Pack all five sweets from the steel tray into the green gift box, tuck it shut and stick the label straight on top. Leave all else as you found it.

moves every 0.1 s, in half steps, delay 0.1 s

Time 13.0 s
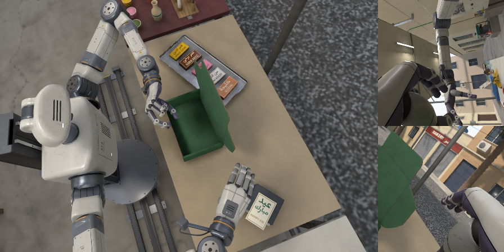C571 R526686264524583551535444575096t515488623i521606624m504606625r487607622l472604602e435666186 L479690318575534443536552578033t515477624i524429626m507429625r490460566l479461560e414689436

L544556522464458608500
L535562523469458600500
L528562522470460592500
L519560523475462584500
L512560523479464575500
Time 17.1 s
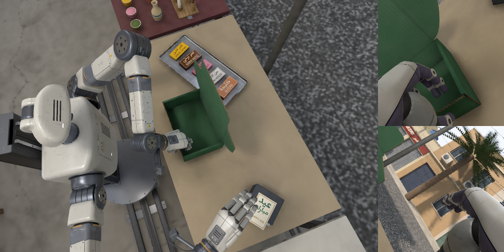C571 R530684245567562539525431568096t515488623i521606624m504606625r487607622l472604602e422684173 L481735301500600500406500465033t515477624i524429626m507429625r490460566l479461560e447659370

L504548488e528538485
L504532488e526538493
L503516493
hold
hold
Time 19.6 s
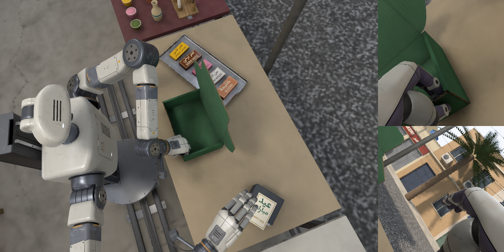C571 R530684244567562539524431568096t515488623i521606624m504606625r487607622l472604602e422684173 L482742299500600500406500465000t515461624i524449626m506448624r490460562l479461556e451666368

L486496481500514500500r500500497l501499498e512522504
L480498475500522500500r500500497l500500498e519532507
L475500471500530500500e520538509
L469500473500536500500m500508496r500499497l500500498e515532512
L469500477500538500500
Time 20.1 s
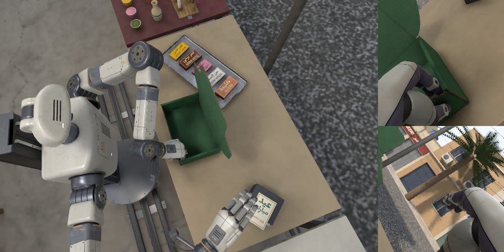C571 R530684244567562539525431568096t515488623i521606624m504606625r487607622l472604602e422684173 L476742293501600500401501485000t515461624i522448626m505449624r490460558l479460553e455673370

L470500486500538500500
L473500495501538502500t502476489i497515493m500506496r499499499l500499499
L478500502501538502500
L479500508500538500500
L481500514500540500500i501517493r500499499l500499499
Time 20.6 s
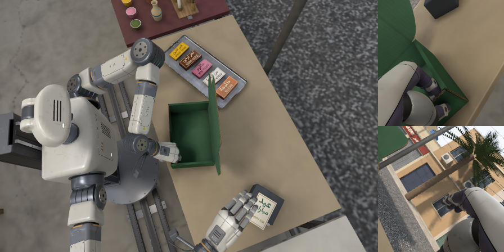C571 R530684244567562539524431568096t515488623i521606624m504606625r487607622l472604602e422684173 L470742292500600501401500514000t515461624i518448626m506449623r490458557l478459551e455674375

L485500521500540500500
L489500528498538501500
L492500533498538501500t498476490i496516493m499505498r500499500e483514570
L495500536501538502500i495514494
L498500539501540502500
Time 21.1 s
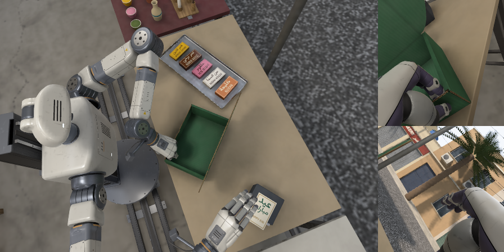C571 R530684245567562539524431568096t515488623i521606624m504606625r487607622l472604602e422684173 L467742299501600500413500549000t515460624i520448626m506448624r490457556l478458551e451678393

L501500542500540500500t501477490i500516493m499507496
L505500546500538500500
L508500550501538502500i497515493
L510500550501538502500t497475489i493511495m500505498
L515500550500540500500
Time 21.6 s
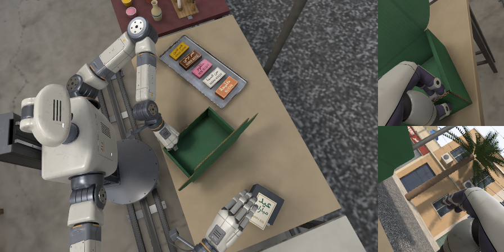C571 R530684244568562539524431568096t515488623i521606624m504606625r487607622l472604602e422684173 L468742310500600501433499575000t516461624i525449625m506448624r490457556l478458551e444685411

L519498549500540500500
L522500550500538500500t500477489i496514494m499508496
L525500551500538500500
L528500551500540500500e476532534
L531500549500540500500e485530521
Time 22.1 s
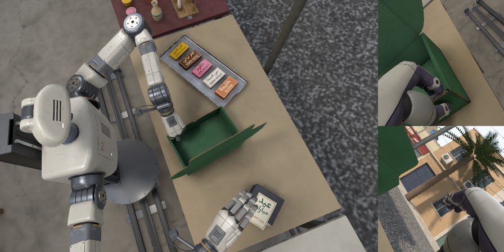C571 R530684244567562539524431568096t515488623i521606624m504606625r487607622l472604602e422684173 L474742323500600500461500592000t516461624i525448626m506448624r490457556l478458551e436694422

L533500545500540500500
L534500540501540502500
L540498537501540502500
L539500532500538500500
L536502527500534500500t499476490m499506497
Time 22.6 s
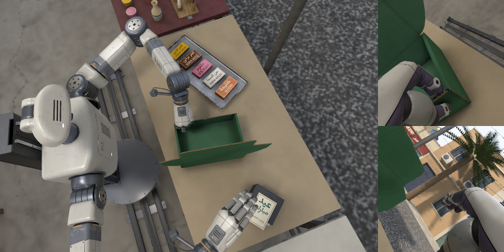C571 R530684244567562539525431568096t515488623i521606624m504606625r487607622l472604602e422684173 L483741333500600500493500600000t516461624i525448626m506448624r490457556l478458551e437701423

L531502519500528500500
L524502511502522499500
L513502506502514499500t499488495i497507497m500503498
L506502501t500500499i500501500m501500500
Lt500502500i500498500m501498500
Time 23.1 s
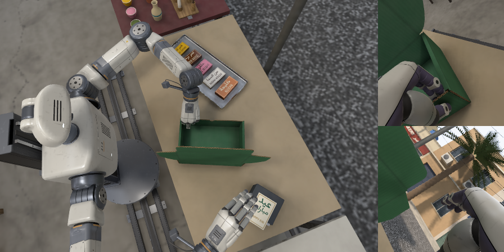C571 R530684244567562539525431568096t515488623i521606624m504606625r487607622l472604602e422684173 L488742336500600500509500600000t516462624i525448626m506448624r490457556l478458551e440704420

Lt500504500i501495500m500496500
Lt499509500i500487499m500489501r500501502l500501501
Lt499518500i499480499m500483501r500500504l501503503
Lt499512500i499485499r500501504l500501504
Li498492500r500502507l500501503
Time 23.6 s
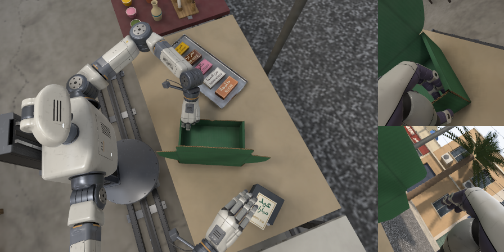C571 R530684244567562539525431568096t515488623i521606624m504606625r487607622l472604602e422684173 L488742336500600500509500600026t516475624i525432625m506434625r490458559l478460553e440704420

Li499499500l501501506
hold
L501492502r500500502
L504480500e501484497
L507464500r500500501e503476493
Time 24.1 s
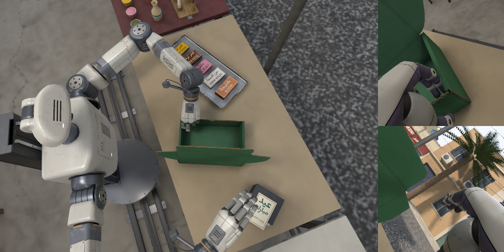C571 R530684245567562539525431568096t515488623i521606624m504606625r487607622l472604602e422684173 L488740336500600500509500600034t515478624i524429625m506429625r490460565l479461559e440703420

L511450498e505470490
L511450498
L509458499
L504474500
hold
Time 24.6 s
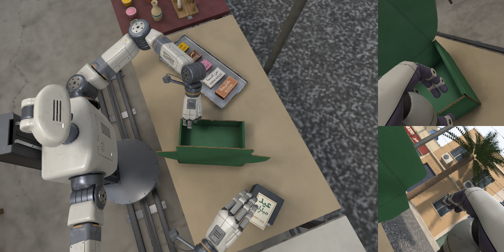C571 R530684244567562539525431568096t515488623i521606624m504606625r487607622l472604602e422684173 L490730336500600500509500600034t515478624i524429625m506429625r490460566l479461559e442697418

hold
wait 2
R500500504503502501500
R503498517506504501500
R506496532513508501500
R508496547520512502500
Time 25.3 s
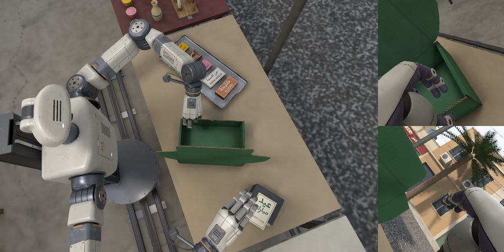C571 R531683246568562540526429566096t515488623i521606624m504606625r487607622l472604602e423683173 L490730335500600500509500600034t515478624i524429625m506429625r490460566l479461559e442697418

R507498557525516503500
R506500562528518504500
R502504563529518505500
R500510559530518507500e527488513
R496512550530516507500e525488513
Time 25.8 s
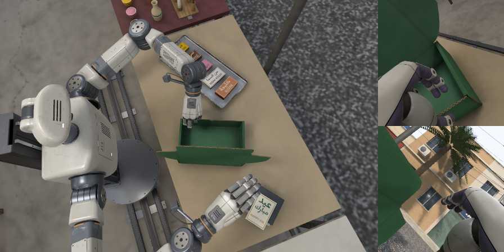C571 R532683259571556543535419546096t515488623i521606624m504606625r487607622l472604602e427680175 L490730336500600500509500600034t515478624i524429625m506429625r490460566l479461559e442697418

R492512540525514506500e521492511
R492510529518510503500e517496508
R495508515509506504500e510498505
Re504498502
R500502500500502500500
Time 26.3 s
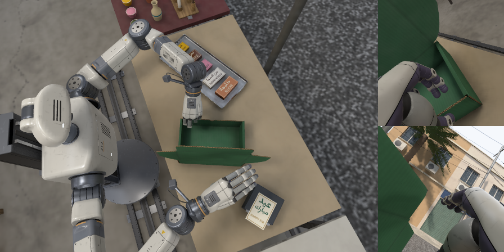C571 R531686269573551545544414526096t515488623i521606624m504606625r487607622l472604602e431678178 L490730336500600500509500600034t515478624i524429625m506429625r490460566l479461559e442697418

R500500500
R500500500500500500500
hold
R500500500
Re503510498
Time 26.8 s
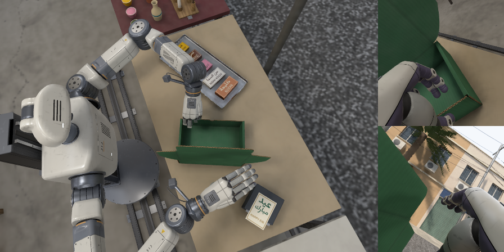C571 R531686269574551545544414526096t515488623i521606624m504606625r487607622l472604602e431678178 L490730336500600500509500600034t515478624i524429625m506429625r490460566l479461559e442697418

hold
Re504518495
hold
hold
hold
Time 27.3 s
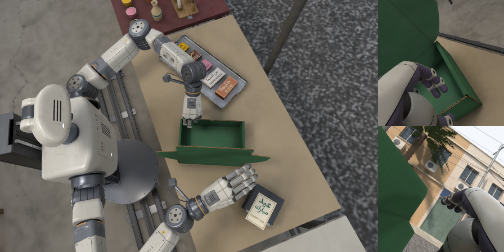C571 R531686269574551545544414526096t515488623i521606624m504606625r487607622l472604602e432681177 L490730335500600500509500600034t515478624i524429625m506429625r490460566l479461559e442697418

R500500500
R499500498t500504501i500496501m500495500r500495500l500497502 L501498502t500505500i500495500m500494500
R491498496505506497500t500512501i500488501m500488500r500488500l500491505 L507488507500496500500t500517500i500483500m500482500
R480494494511510491500t500511501i500487501m500488500r500488500 L517476515498490501500
R466488491515518490500t500513500i500488500m500488500r500488500l501491504 L536478534499480503500i500488500m500488500
R454482484517526494500t500503500i500499500m500499500r500494500 L552488552498472504500
